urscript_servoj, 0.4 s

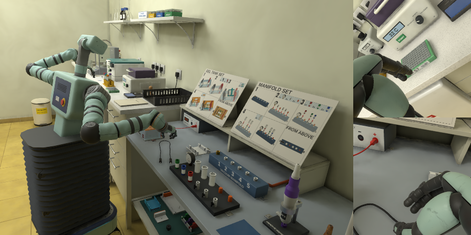R joints -40 55 53 120 111 -61 44, 328 -497 77, 24 53 -81, 89 -46 -4, 24, tips 13 21 104, 18 58 106, 3 58 105. L joints -55 77 94 126 128 -89 43, 326 455 246, 0 0 -100, -100 0 0, 81, tips 13 10 103, 18 -89 104, 3 -90 105. Torso joints 158. Base. Camera -493 -1420 596, 66 69 -32, 73 -68 5
servoj([-0.6954, 0.9621, 0.9248, 2.0939, 1.9392, -1.0704, 0.7623]) # right
rq_move(178) # right
set_thumb([0.013, 0.021, 0.104]) # right
set_index([0.018, 0.058, 0.106]) # right
set_middle([0.003, 0.058, 0.105]) # right
servoj([-0.9580, 1.3447, 1.6344, 2.1996, 2.2306, -1.5606, 0.7534]) # left
rq_move(0) # left
set_thumb([0.013, 0.010, 0.103]) # left
set_index([0.018, -0.089, 0.104]) # left
set_middle([0.003, -0.090, 0.105]) # left
set_torso([0.158])
set_base([0.000, 0.000, 0.0000])

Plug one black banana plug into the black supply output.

servoj([-0.8109, 0.9970, 0.9824, 2.1327, 1.6847, -1.1131, 0.8640]) # right
set_thumb([0.013, 0.020, 0.104]) # right
set_index([0.017, 0.058, 0.106]) # right
set_middle([0.004, 0.058, 0.105]) # right
